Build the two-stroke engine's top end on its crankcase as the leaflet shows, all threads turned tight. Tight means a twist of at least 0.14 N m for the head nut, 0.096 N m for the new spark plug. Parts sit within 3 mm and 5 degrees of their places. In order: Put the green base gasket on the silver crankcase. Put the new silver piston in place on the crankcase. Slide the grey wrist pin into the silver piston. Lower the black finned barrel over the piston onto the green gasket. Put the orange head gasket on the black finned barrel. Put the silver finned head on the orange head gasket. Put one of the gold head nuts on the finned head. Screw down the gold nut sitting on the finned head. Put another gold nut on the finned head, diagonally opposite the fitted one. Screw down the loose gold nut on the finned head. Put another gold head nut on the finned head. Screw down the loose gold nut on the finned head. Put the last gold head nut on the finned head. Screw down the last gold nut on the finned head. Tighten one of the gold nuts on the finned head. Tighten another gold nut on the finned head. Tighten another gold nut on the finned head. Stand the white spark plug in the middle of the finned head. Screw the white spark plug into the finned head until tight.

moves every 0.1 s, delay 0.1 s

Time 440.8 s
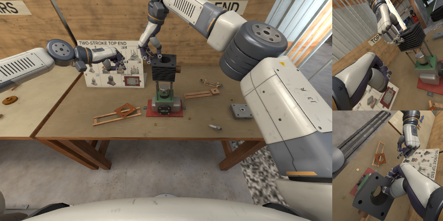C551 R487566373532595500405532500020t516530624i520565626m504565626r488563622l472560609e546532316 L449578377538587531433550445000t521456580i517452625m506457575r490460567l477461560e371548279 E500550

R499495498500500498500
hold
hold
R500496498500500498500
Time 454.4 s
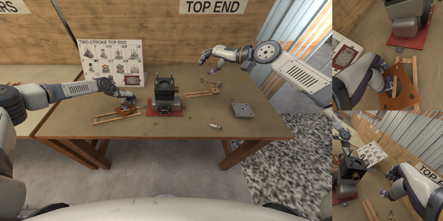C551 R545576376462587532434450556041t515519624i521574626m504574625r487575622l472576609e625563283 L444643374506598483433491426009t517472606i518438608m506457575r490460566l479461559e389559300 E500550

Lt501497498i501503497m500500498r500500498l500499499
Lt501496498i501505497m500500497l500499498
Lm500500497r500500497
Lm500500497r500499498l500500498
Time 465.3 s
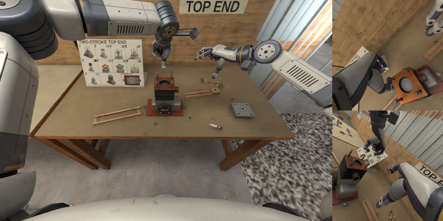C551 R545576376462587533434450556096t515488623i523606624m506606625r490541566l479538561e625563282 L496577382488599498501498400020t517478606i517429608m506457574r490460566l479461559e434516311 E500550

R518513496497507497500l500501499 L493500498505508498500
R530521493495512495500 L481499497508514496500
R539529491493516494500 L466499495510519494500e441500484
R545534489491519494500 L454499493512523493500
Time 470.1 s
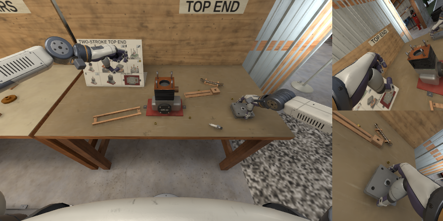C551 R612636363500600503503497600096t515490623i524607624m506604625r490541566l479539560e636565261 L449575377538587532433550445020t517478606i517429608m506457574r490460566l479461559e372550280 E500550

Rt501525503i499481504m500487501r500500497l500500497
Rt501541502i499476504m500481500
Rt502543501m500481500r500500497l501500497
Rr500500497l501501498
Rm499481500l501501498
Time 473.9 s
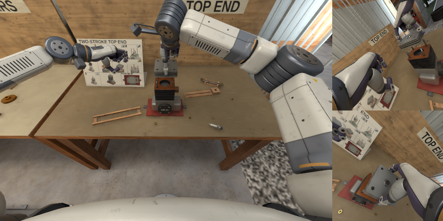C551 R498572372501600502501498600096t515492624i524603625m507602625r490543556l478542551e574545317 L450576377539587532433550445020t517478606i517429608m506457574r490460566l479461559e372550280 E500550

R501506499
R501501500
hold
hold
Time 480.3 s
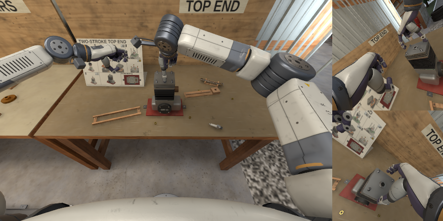C551 R498577371500600503500497600088t515496624i524598625m507601626r490541566l479539560e575546317 L449575377538587532433550445020t517478606i517429608m506457574r490460566l479461559e372549280 E500550

R500493500t500502500i500498500m500499500
R500499500t500499500i500499500m500498500
Rt500499500
Rt500499500i500501500
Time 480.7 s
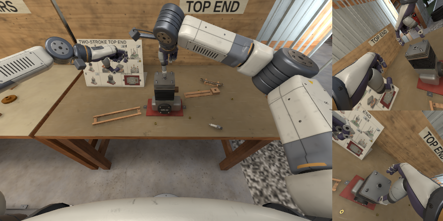C551 R497575371500600503500497600085t515497624i524596625m507598625r490541566l479539560e574546317 L449576377538587532433550445020t517478606i517429608m506457574r490460566l479461559e372550280 E500550

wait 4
R500501501
hold
hold
hold
Rm500499500
Rt500498500i498503500m499488499
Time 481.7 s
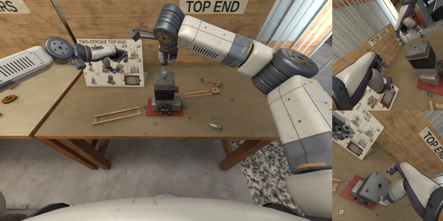C551 R497575371500600503500497600086t515496624i524597625m507597625r490541566l479539560e574546317 L449576377538587532433550445020t517478606i517429608m506457574r490460566l479461559e372550280 E500550

Rt500495500i495506500m498462484
Rt500493499i493507499m499450461
Rt500494499i493505499m501463455
Ri496502499m501485471
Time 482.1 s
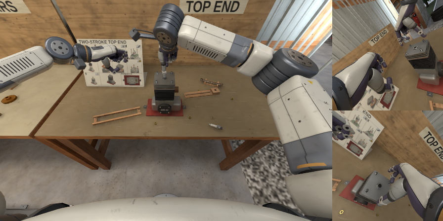C551 R497575371500600503500497600072t515491624i518604625m505551598r490541566l479539560e574546317 L449576377538587532433550445020t517478606i517429608m506457574r490460566l479461559e372550280 E500550

Rm501497489
Rm500499494
hold
R504501498t500511501i500488501 L497499498
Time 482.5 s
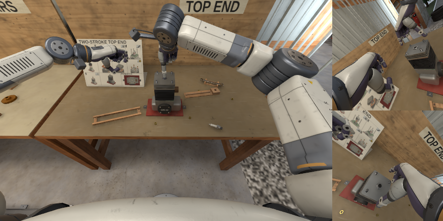C551 R497575371500600503500497600071t515488623i515605624m506543575r490541566l479539560e574546317 L449576377538587532433550445020t517478606i517429608m506457574r490460566l479461559e372550280 E500550

R511503494499499500500 L493498494500499500500
R524507487t500513500i500487499 L484495487500498500500
R539511479500498500500t500510496i500487488 L474491479500497500500
R549519473500498500500t500511490i501486483 L466488474500496500500
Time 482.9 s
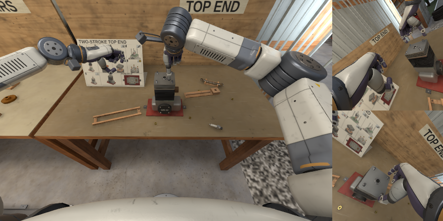C551 R507578366500600502498498600047t515503624i515587622m506543574r490541566l479539560e585549314 L443574372538587533435550443020t517478606i517429608m506457574r490460566l479461559e368550273 E500550

R553529471500497500500t501512483i501489485e557518473 L464488472500495500500
R546542475499497500500t501510486i501491493e552522471 L469490477500496500500
R535555482499497500500t501511491i501490498e538527474 L479494484500497500500
R524565487499498500500t501510497i501495500e529529477 L489498492
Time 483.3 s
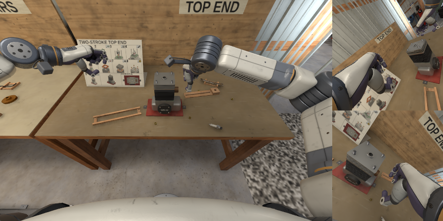C551 R525594357500600502494498600025t516518607i517572608m506543574r490541566l479539560e605558304 L430570363536586536439550439020t517478606i517429608m506457574r490460566l479461559e362550260 E500550

R519570491499498500500t500505499i500495500 L495500498
R516567492500497500500i500497500
R515563492
R512551493500498500500t500502500
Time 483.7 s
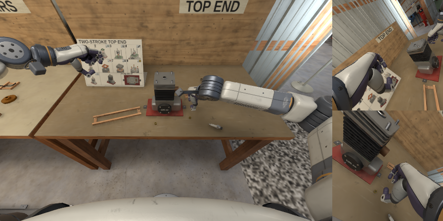C551 R532618353500600502491498600018t516523606i517568608m506543574r490541566l479539560e611568297 L429569362536587535439550439020t517478606i517429608m506457574r490460566l479461559e362550258 E500550

R508536495t501504500i500499500
R504520498t501500500
Rt501502499i501496499m500500499r500500499l500500499
Rt500502500i500499500m500501500r500499500l501500500
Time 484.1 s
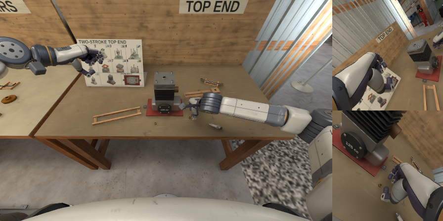C551 R535631351500600502490498599015t517525606i517566608m506543574r490541566l479539560e614575293 L429569362536587535439550439020t517478606i517429608m506457574r490460566l479461559e362550259 E500550

Rt500503500i500497499m500500499l500500499
R500500500i500502500m500500501r500500501l500500501
Re500497501
hold
Rt500499500
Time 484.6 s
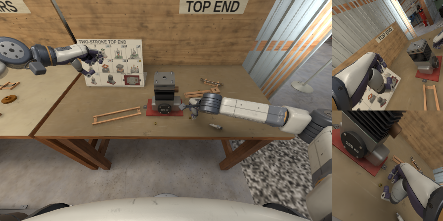C551 R534632351500600502490498599012t517528606i518567607m506543574r490540566l479539560e614574293 L429569362536587535439550439020t517478606i517429608m506457574r490460566l479461559e362550259 E500550

hold
R500501500
R500506500
R500513501
R500520501
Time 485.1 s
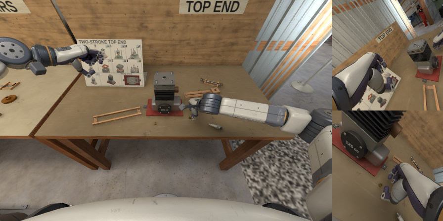C551 R534633352500600502490498599013t517527606i518567607m506543575r490540566l479539560e614576293 L429569362536587535439550439020t517478606i517429608m506457574r490460566l479461559e362550259 E500550

R500524501
R500521500
R501515500
R500507500
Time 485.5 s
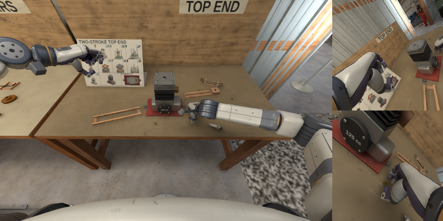C551 R535642352500600502490498599013t517527606i518567607m506543575r490540566l479539560e612580292 L429569362536587535439550439020t517478606i517429608m506457574r490460566l479461559e362550259 E500550

hold
R500500500
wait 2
R500502500
R500503500t500505500i500495500
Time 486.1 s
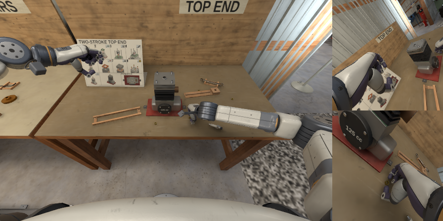C551 R535643352500600502490498599013t517527606i518567607m506543575r490540566l479539560e612580292 L429569362536587535439550439020t517478606i517429608m506457574r490460566l479461559e362550259 E500550

hold
hold
R500502501i500496500
Ri500496501
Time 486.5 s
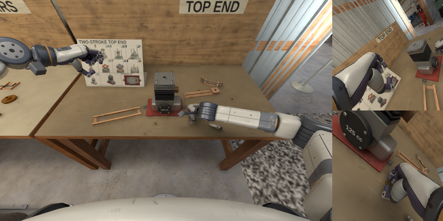C551 R535643352500600502490498599007t517531606i518563607m506543574r490540566l479539560e612580292 L429569362536587535439550439020t517478606i517429608m506457574r490460566l479461559e362550259 E500550

R500502500t500501501i500496501
Rt500503500i500496500
Rt500504500i500495500
Rt501500500i500499500
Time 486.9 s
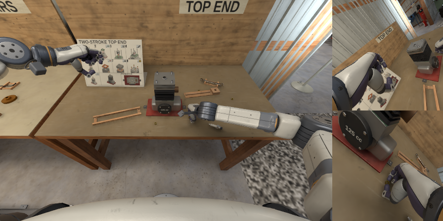C551 R534643352500600502490498599003t517533606i518559608m506543574r490540566l479539560e612580292 L429569362536587535439550439020t517478606i517429608m506457574r490460566l479461559e362550259 E500550

Rt501501499i501498499m500500499r500500499l500500499
Rt501502498i501497498m500500497r500500497l501500497
hold
Rt500503499i500496499m500500497r500500497l501501497
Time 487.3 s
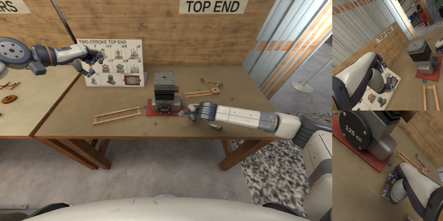C551 R534643352500600502490498599002t518534606i519558607m506543573r490540565l479539558e612580292 L429569362536587535439550439020t517478606i517429608m506457574r490460566l479461559e362550259 E500550

Rm500500497r500500497l501500497
Rm500500497r500500497
Rm500500497r500500497l500500498
R500500499
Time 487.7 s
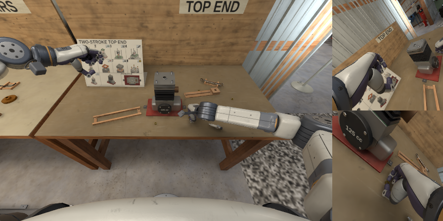C551 R534643352500600502490498599002t518534606i518558607m506543569r490540561l479539555e612580292 L429569362536587535439550439020t517478606i517429608m506457574r490460566l479461559e362550259 E500550

R500495499m500500497r500501498l500501498
R500487500500499500500e502491502
R500477501500498500500e503486503
R498472501500494500500m500501498r499501499l500501499e507483501
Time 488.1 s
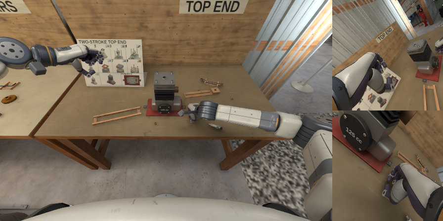C551 R534640352500600502489498599002t518534606i518558608m506543566r490541559l479540553e613577292 L429569362536587535439550439020t517478606i517429608m506457574r490460566l479461559e362550259 E500550

R497468502500487500500
R495464502500480500500
R493458503500474500500
R492452504500470500500
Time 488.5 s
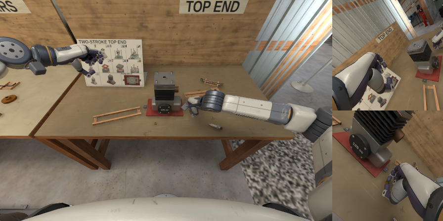C551 R533626353500600502469498595002t518534606i518558608m506544564r490542558l479541552e616569292 L429569362536587535439550439020t517478606i517429608m506457574r490460566l479461559e362550259 E500550

R491448504500468501500
R491448504499468500500
R491448504499468500500
R489449505500467500500e490478512
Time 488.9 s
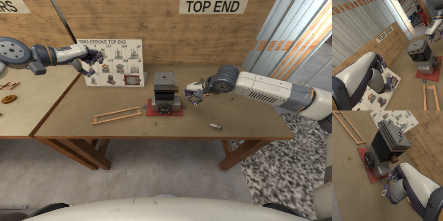C551 R529605354499600501431499572002t518534606i518558608m506544564r490542558l479541552e617558294 L429569362536587535439550439020t517478606i517429608m506457574r490460566l479461559e362550259 E500550

R487453505500467501500
R480459507500466501500
R473468510499466500500
R467477513500466500500
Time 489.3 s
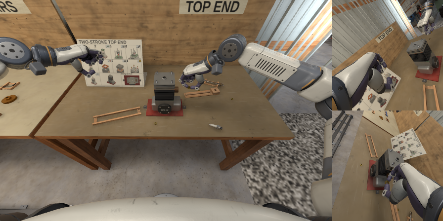C551 R523587357498600501406498533002t518534606i518558608m506544564r490542558l479541552e607553302 L429569362536587535439550439020t517478606i517429608m506457574r490460566l479461559e361550259 E500550

R462483515500467500500
R465487514500469500500
R473490511500472500500e451492522 Le500501500
R484495507501476500500
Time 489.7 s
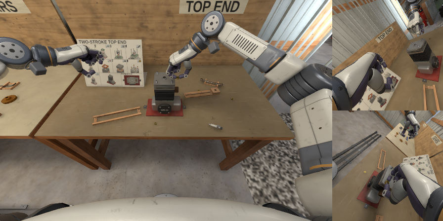C551 R509580362498600499401498488002t518534606i518558608m506544564r490542558l479541552e586551314 L429569362536587535439550439020t517478606i517429608m506457574r490460566l479461559e362550258 E500550

R493502503501482500500
R499509501500489500500
R501514500
R501513500500499500500
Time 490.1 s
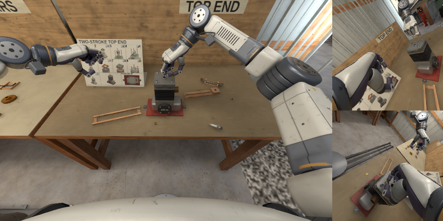C551 R506580363498600499406498466002t518534606i518558608m506544564r490542558l479541552e580551316 L429569362536587535439550439020t517478606i517429608m506457574r490460566l479461559e362550259 E500550

hold
hold
R500500500
hold
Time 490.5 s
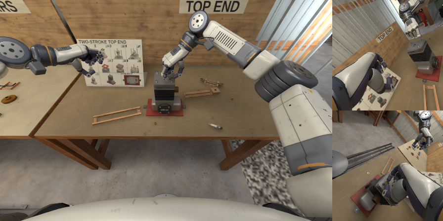C551 R506583363498600499406498465002t518534606i518558608m506544564r490542558l479541552e580553316 L429569362536587535439550439020t517478606i517429608m506457574r490460566l479461559e362550259 E500550

hold
R500503501
R500506502
hold
R499502501
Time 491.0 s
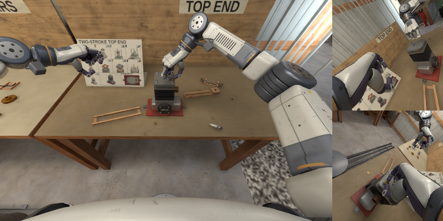C551 R506585364498600499406498466002t518534606i518558608m506544564r490542558l479541552e580554316 L429569362536587535439550439020t517478606i517429608m506457574r490460566l479461559e362550259 E500550

hold
R500500500
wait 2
R500501500
R500502499
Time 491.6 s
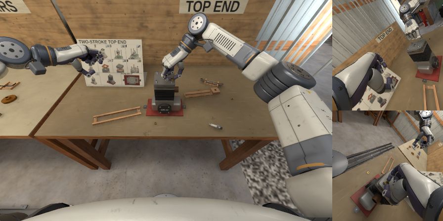C551 R506585364498600499406498465002t518534606i518558608m506544564r490542558l479541552e580554316 L429569362536587535439550439020t517478606i517429608m506457574r490460566l479461559e362550259 E500550

R500503499
R500503500
R500503500
R500503500
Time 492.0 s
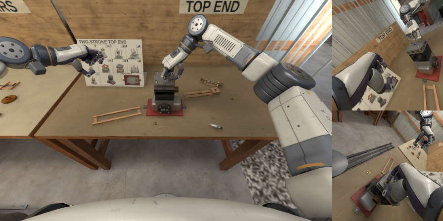C551 R506586364498600499406498466002t518534606i518558608m506544564r490542558l479541552e580555316 L429569362536587535439550439020t517478606i517429608m506457574r490460566l479461559e362550259 E500550

hold
hold
hold
hold
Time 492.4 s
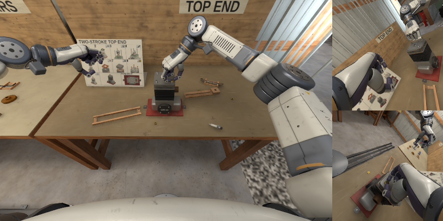C551 R506587364498600499406498466002t518534606i518558608m506544564r490542558l479541552e580555316 L429569362536587535439550439020t517478606i517429608m506457574r490460566l479461559e362550259 E500550

hold
R501501500
R501502500t500502499r500501499
Rt500501500i500499500r500500499
Rt500499500i500501500r500499500
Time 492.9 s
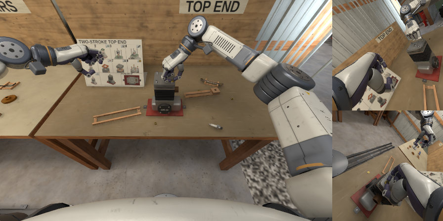C551 R506587364498600499406498466002t518534606i518558608m506544564r490542558l479541552e580555316 L429569362536587535439550439020t517478606i517429608m506457574r490460566l479461559e362550259 E500550

Rt500496502i500503500r500500501
Rt500494501i500505499
Ri499507499m500499505r500500502l500499503
Rt500498499m500500506l500499504
